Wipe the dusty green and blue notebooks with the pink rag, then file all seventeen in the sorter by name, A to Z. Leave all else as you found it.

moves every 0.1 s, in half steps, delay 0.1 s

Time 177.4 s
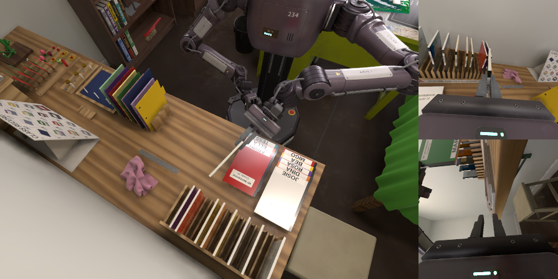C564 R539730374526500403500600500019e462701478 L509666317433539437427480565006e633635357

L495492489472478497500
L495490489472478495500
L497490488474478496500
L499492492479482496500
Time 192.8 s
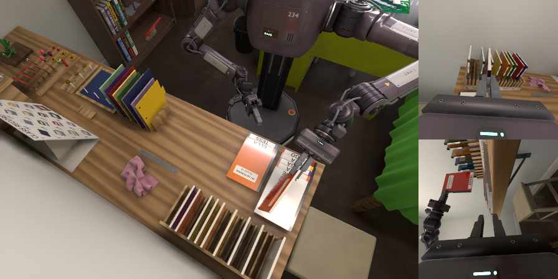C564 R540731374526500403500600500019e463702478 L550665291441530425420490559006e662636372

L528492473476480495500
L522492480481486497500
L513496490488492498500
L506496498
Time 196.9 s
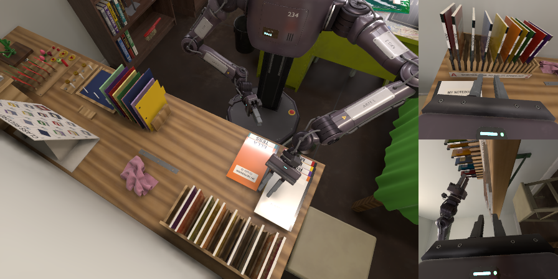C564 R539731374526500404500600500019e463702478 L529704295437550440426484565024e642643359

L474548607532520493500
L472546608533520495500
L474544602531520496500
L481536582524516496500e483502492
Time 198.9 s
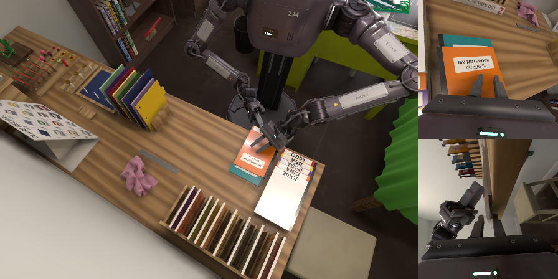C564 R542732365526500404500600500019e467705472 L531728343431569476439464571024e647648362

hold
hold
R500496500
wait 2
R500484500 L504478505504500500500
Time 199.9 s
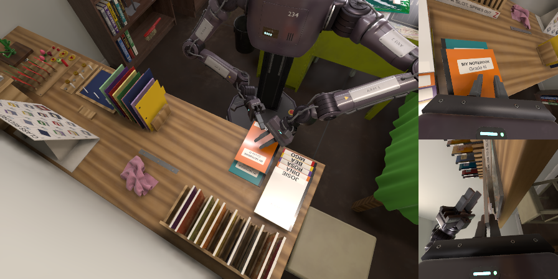C564 R541723364527498404500600498006e464702471 L534714341428569487444454569024e654643365

R460442508481492495500 L501416461521510508500
R452444510475490493500 L495410467516510506500e492468497
R447446509472490495500 L492404475513508505500e487468495
R446448510472490495500 L490402482513508505500e487468495
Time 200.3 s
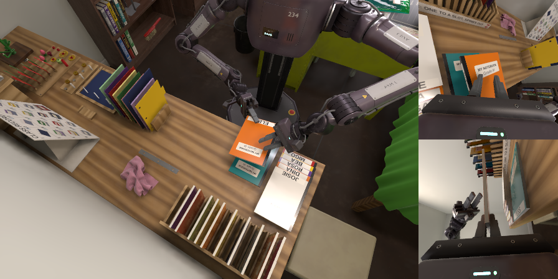C564 R531711366533481408505598481006e455695474 L534695333424566501451442566024e654637366

R446448512473490494500 L487402490514508507500
R446446512473490492500 L482406499513508505500
R446446512471490493500 L478410505513508505500
R446448512472490495500 L474416511513508505500
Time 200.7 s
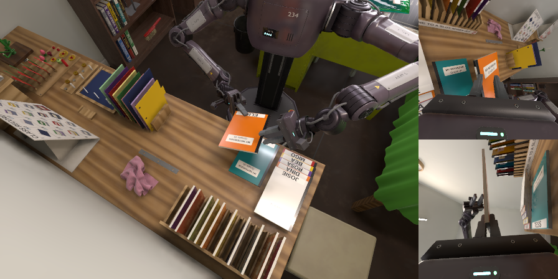C564 R519700368539461417512592462006e451689477 L530674332422561513458434562024e650631364

R448452511474490496500 L472424516513508505500
R461462510481492495500 L479442513511508506500
R475474507488496497500 L490462507511506506500
R491486504 L497482503508504503500
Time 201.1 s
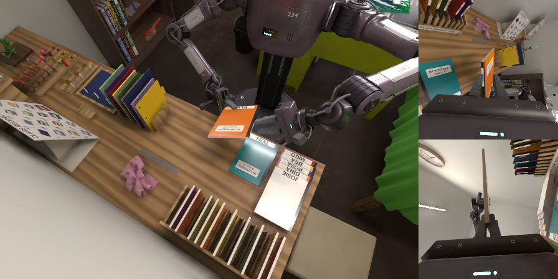C564 R510691370542448426518585450006e449686478 L525661334421556523464426557024e646629363

R498494501497500499500
R501498502 L501498502
hold
hold
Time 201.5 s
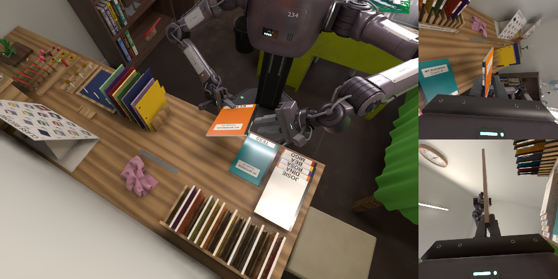C564 R510691370542447426518585450006e449687478 L525660334421556524465425557024e645628362

L498506501502502506500
L493514499507506512500
L488522497512508519500
L483528496514510522500
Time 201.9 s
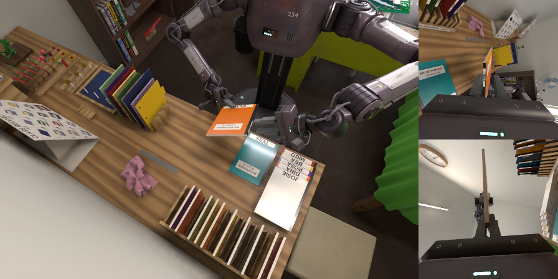C564 R510691370542447426518585450006e449687478 L524662333418550528471421555024e645631362

L474528505510508518500
L464522513504504509476
L468514516
L478510514
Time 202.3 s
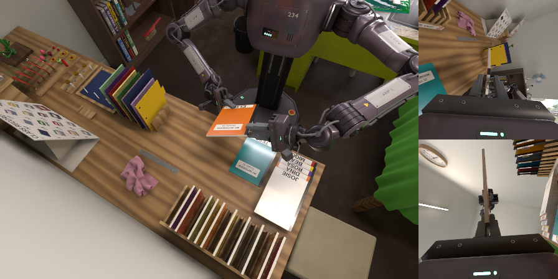C564 R510691370542447426518585450006e449686478 L517669335415539536482416551019e640639359

L491504508
hold
L499500503
hold
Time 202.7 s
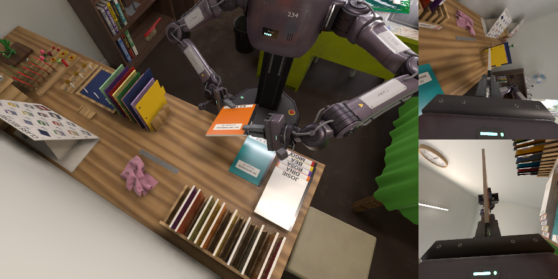C564 R509691370542447426518585450006e449687479 L515669335415539535482416551006e640639359

hold
hold
R503496501498498501513
hold
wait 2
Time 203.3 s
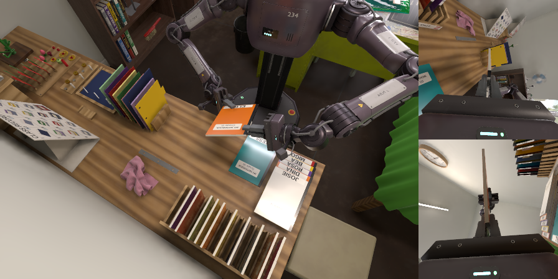C564 R510691370542447426518584449018e449687478 L515669335415540535482416551006e639639359

hold
hold
R505504511 L506492493498498501500
R511512526 L515484479496494500500
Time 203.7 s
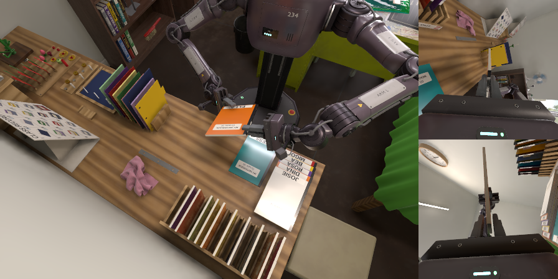C564 R510691371542447427518584449019e449687479 L515669335415540534482416551006e640639359

R519526540503502501500 L520484470488490498500
R528540551507504501500 L515490470479482496500
R538550543512506503500 L512496473474478496500e524480511
R546558517519508505500 L510498476472478497500
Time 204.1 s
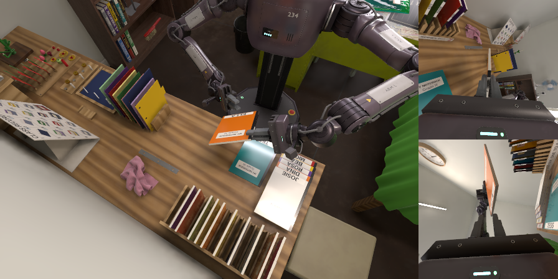C564 R516700380541452423515587454019e450688483 L519667328413546518473425560006e644635361

R550566496527510506500e515522489 L511498474472478497500
R549568488531512506500e518524486 L512498471474478496500
R550568485531512506500 L511496474474478496500
R551568487532512508500 L511496476473478494500
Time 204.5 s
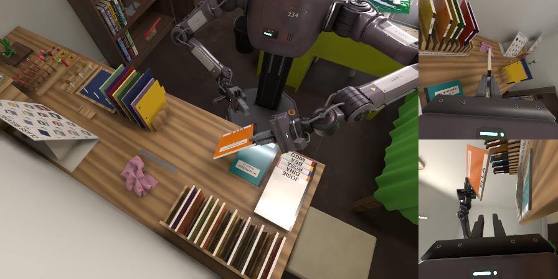C564 R527715377535471411508596472019e455693481 L521667321414550493459440568006e648633363

R550570490532512508500 L511496476473478494500
R547568489531512506500 L511496476472478497500
R542560491527510506500 L513496475472478497500
R532544493520508507500 L513494475474478496500
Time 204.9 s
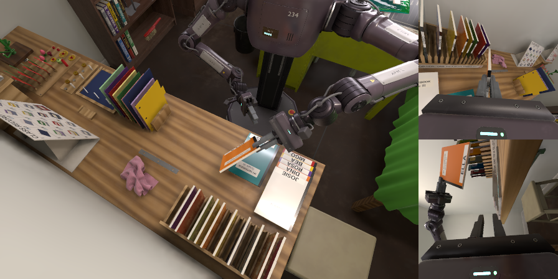C564 R537729374528494404502600494019e462701479 L523667315419549467445457571006e650632364

R518526497512504503500 L511494476474478496500
R506510499 L511494476472478495500
L511492476472478495500
R499498503500500500500 L512492477472478497500
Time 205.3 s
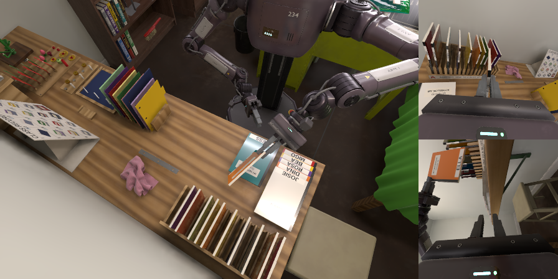C564 R539733374527499404500600499019e465703478 L526666309429543444431474568006e650632364

L514494477472478497500
L514494477472478497500
R501498502 L514490477472478497500
L512492477473478494500
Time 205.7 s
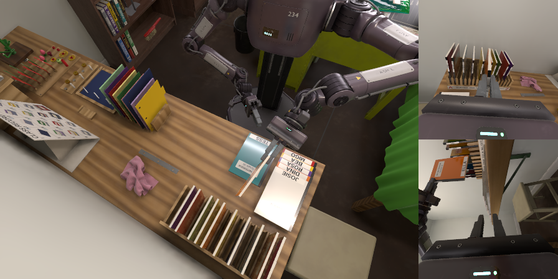C564 R539733374526500404500600500019e464703478 L529665303441531425420490559006e647632363

L512492482476480495500
L510494487481486497500
L508494492489492500500e490494496
L504496498496496500500
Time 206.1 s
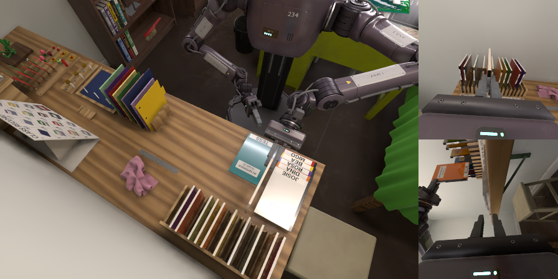C564 R539733374526500404500600500019e464703478 L531664300451521415413500550006e644632361

hold
hold
hold
L488498483498500501500
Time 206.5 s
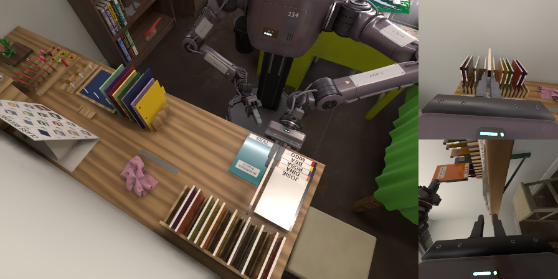C564 R539733374527500404500600500019e464703478 L531664300452521415413500549006e644632361

L473500462
L456502438498500501500
L447502421
L445504417496500502500
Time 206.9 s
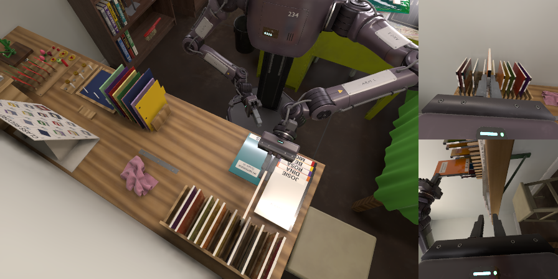C564 R539733374526500404500600500019e464703478 L522665286452520415413500549006e633632357

L448510424e426510484
L457518436e429514487
L466528445499502503500e437520490
R501498502 L474538455
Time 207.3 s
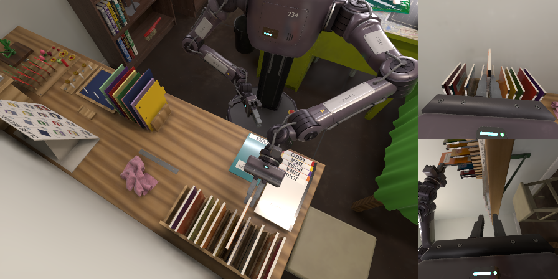C564 R539733374526500404500600500019e464703478 L512669270451519415413500550006e619635355

L481546465498500501500
L487550479
L495554493
L501554497
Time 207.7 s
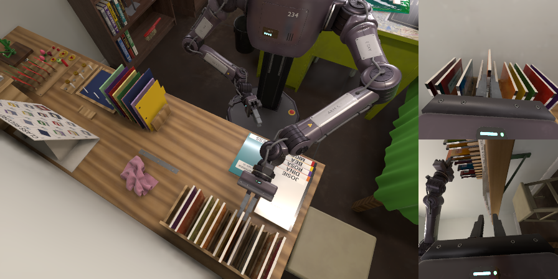C564 R539733374527499404500600499019e464703478 L509680265451519415413500550006e611641354

L500552496500500500510
L500538496502500499504
L499524498
L499512498
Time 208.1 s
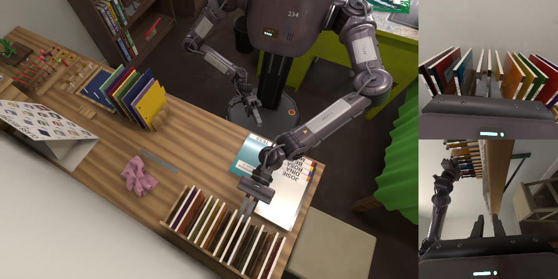C564 R539733374527500404500600499019e464703478 L509689265451520415413500550012e610645354

hold
hold
hold
hold
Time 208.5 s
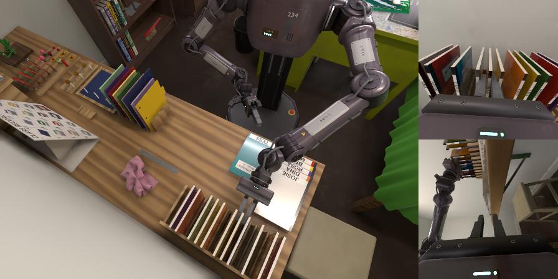C564 R539733374526500404500600500019e464703478 L509690264451520415413500550010e609646354

hold
hold
hold
L510492519
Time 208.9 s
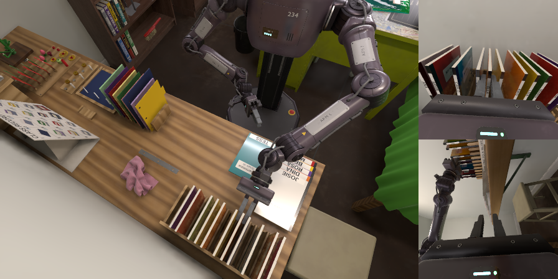C564 R539733374527500404500600500019e464703478 L509690264451520415413500550010e609646354

L522488541502500499514
L528492562506504498500
L531504578512508497500e558478504
L526526587521512498500e557484506
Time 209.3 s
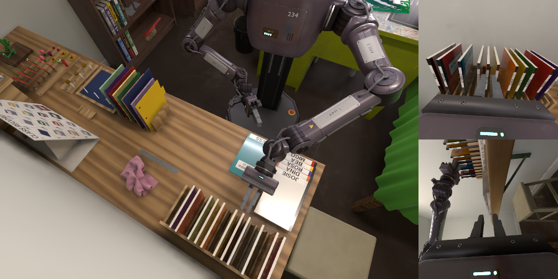C564 R539733374527500404500600500019e464703478 L515689277449524418415498552010e621642354

L518544588528516495500
L515552591532520493500
L514554594533520495500
L516554593533520495500
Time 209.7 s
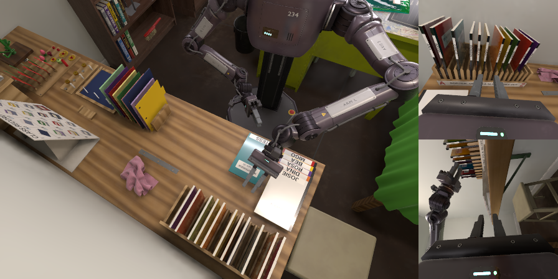C564 R539733374527500404500600500019e464703478 L518700297440543433422489562024e632641356

L516552593533520495500
L516552593533520495500e524500505
L517552595532520493500
L516550593532520493500
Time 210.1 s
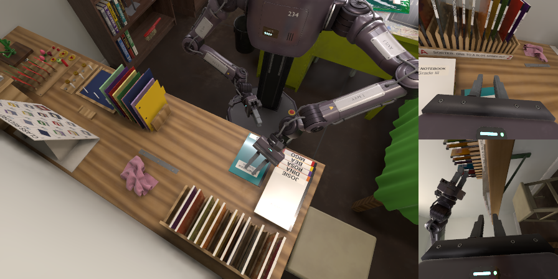C564 R539733374527500404500600500019e464703478 L522711317434559454431476569024e639642358

L517550591533520495500
L512538575526516495500
L509524553518510497500
L504512531510506498500
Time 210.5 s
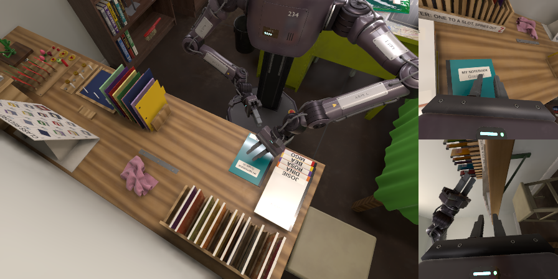C564 R539733374527500404500600500019e464703478 L525720333432569475439465571024e642644359

L502504510
hold
hold
R502500495 L498528501
R506500484 L498556501e482520493
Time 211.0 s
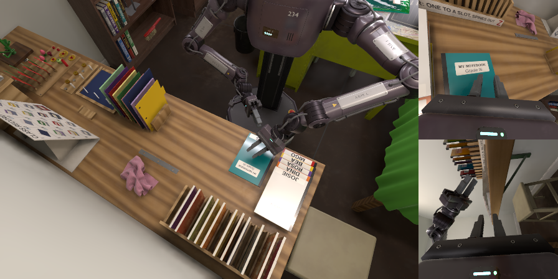C564 R539733374527500404500600500019e465703478 L525721334432569476439464571024e641645359

R507500471 L499550503
R509502466 L501524502
R510502472 L507508512
R507500482 L515506526
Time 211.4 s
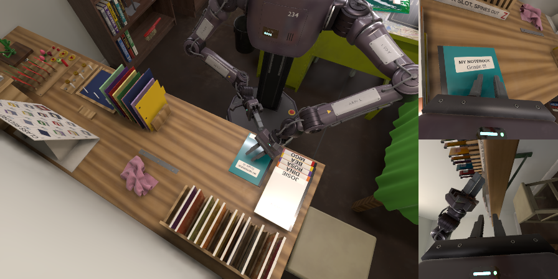C564 R541734367527499404500600499019e467705474 L525729334431569476439464571024e640647359

R502498490 L524506542
R499500498502502499480 L531506552
R501500497e498500490 L527506547
R503498497500500500500 L519506535
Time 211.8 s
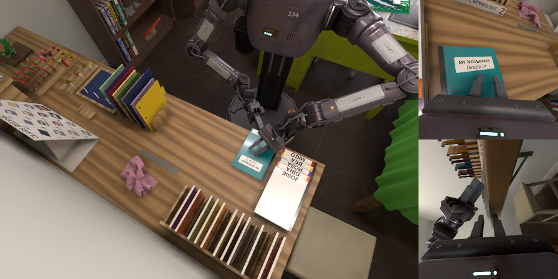C564 R542734365526500403500600500019e468706473 L529729341431569476439464571024e645648361

R500498496 L510506519
hold
hold
hold
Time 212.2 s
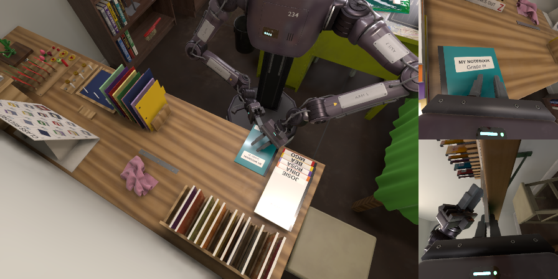C564 R542734365526500403500600500006e468706472 L531729345431568475439464571024e647648362

hold
R499484498 L505478507504502498500
R497470499 L507446501508504499500
R494452502496498500500e493492499 L510424478517508504500e524462511
R487440505491496499500e475480502 L515420463525512509500e523464514
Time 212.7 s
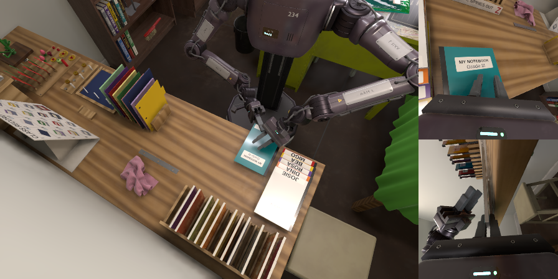C564 R542728364526500403500600500006e466704472 L532720343430569482442459570024e651643364

R474436505486494497500 L510416457525510509500
R459440506479492496500 L501414461520508507500
R450442510473490494500 L495408467516508506500
R446444512473488494500 L493402473514508507500
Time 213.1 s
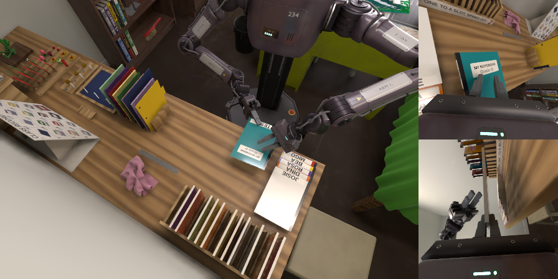C564 R534715365532485406504599486006e458697474 L533701334425566499450445566024e653638365

R446444512472488495500 L490400482513508505500
R446444512472488495500 L489400489513508505500e485466496
R445446513473488494500 L484402498513508505500
R445446513473490494500 L479408507513508505500
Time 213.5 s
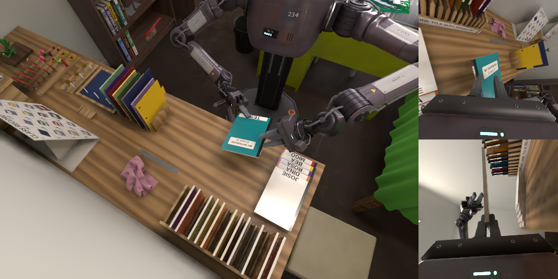C564 R522703368540466415510594467006e451690478 L531679331423563510456436563024e651631365

R446446512473490494500 L476414515513508505500
R451448512473490494500 L475422517513508505500
R463460509479492496500 L481440512511508506500
R475474507486494497500 L490460507511506506500
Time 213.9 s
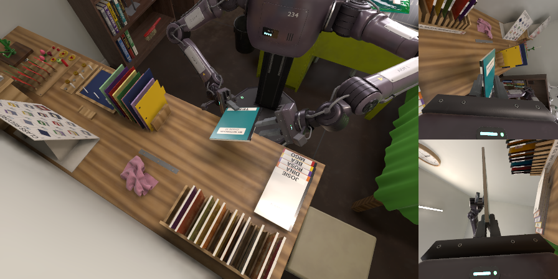C564 R511693370544450426517586452006e449686479 L526663334421558521463428559024e646627363

R488486503 L497480503508504503500
hold
L502498504
hold
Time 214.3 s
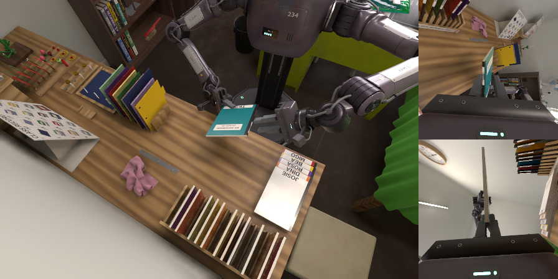C564 R509691370545448427518585450006e449686479 L525660334421556524465426557024e645627363

hold
hold
L496506500503502507500
L492514497507506512500
R501498502 L487522495512508519500
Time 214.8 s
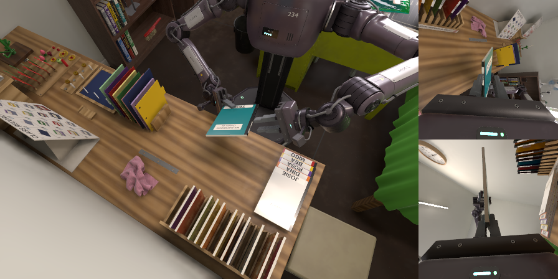C564 R509691370544448427518585450006e449686479 L524661334419553526468423556024e645630362

L481526497514510522500
L472528505510508518500
L464522513504504509476
L467514514
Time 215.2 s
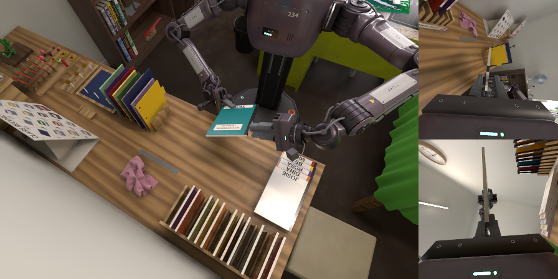C564 R509691370544448427518585450006e449686479 L519667334415540535482416551024e641637359

L477508512
L490506507
L498502505
hold
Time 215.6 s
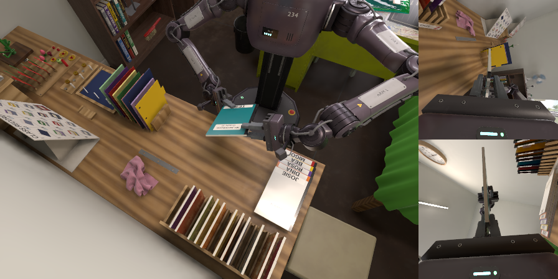C564 R509691370544448427518585450006e449686479 L515669335415539535482416551009e639638359

hold
hold
hold
R501498502500500500513
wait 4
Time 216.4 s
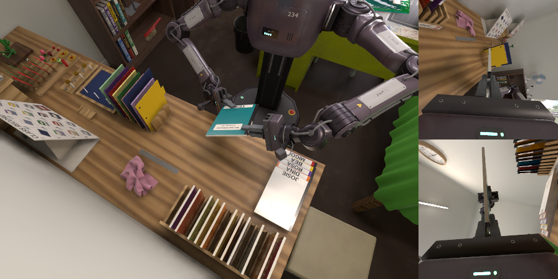C564 R509691370545448427518585450016e449686479 L515670335415539535482416551006e639638359

L501496502
R505504511 L502492495498498501500
R512512528 L506484482496494500500
R522524541 L500484480488490498500
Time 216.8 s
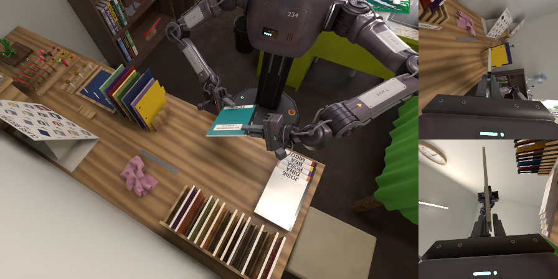C564 R510692372544447427518585450019e449686480 L515669334415540534481417552006e640637359

R535534546503502501500e506508508 L485492489480484498500
R548536532507504501500 L472496497474478496500e501482502
R561534500514506503500 L471496497474476496500e492478501
R569534477517508504500 L472498495472478497500e488486498
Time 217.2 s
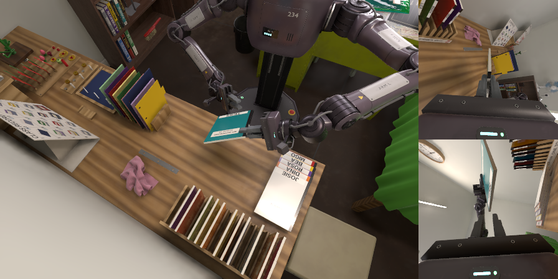C564 R518699379543451424516587453019e451689481 L511667331413546515471426561006e640633359

R571532468517508504500 L472500495472478497500e483488496
R572532465519508505500 L472496497474478496500
R570532466519508505500 L473496498474478496500
R571532468519508505500 L473496498472478495500
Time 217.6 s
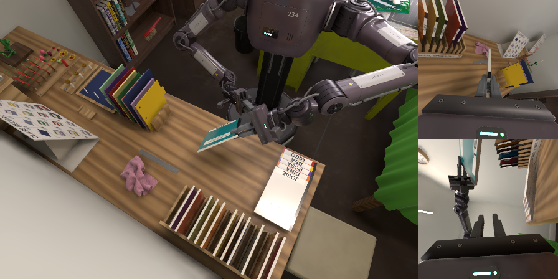C564 R534707371539463416511593465019e459698474 L504667330414550490458441569006e636630359

R571532468519508505500 L472496497472478495500
R571532468519508505500 L473494498474478496500
R568532467519508505500 L475494498474478496500
R569532468519508505500e558534462 L475494498472478497500
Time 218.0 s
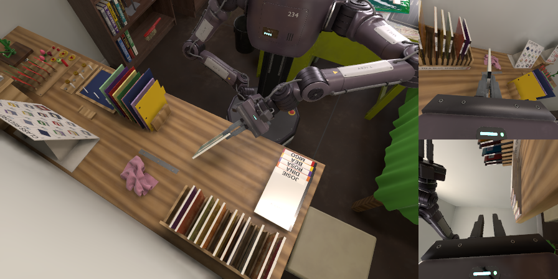C564 R550714363535477409506597478019e470707468 L498667329420549465443458571006e628626357

R569532468519508505500 L475494498472478497500
R569532468519508505500 L475494498473478494500
R569532468519508503500 L473492498473476494500
R563528473517508504500 L474492500472476497500
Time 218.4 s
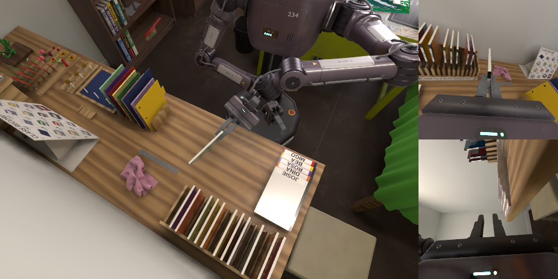C564 R565722356529491405502600492019e486714460 L492666328430542442430476567006e614622357

R546520480512506503500 L476492499472478497500
R526512489507502501500 L476492499472478495500
R510504498504500500500 L474492500472478495500
L475494502477480497500
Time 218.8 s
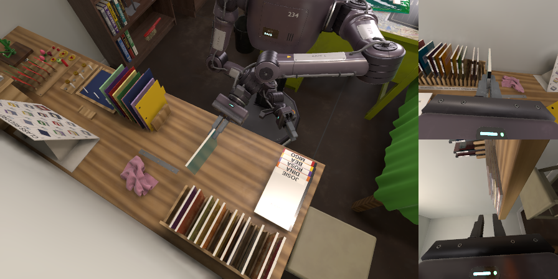C564 R574726351526499403500600499019e493715458 L487664327443529423418492557006e596623359

L482494503482486499500
L493494503488492498500
hold
L503496501498498501500
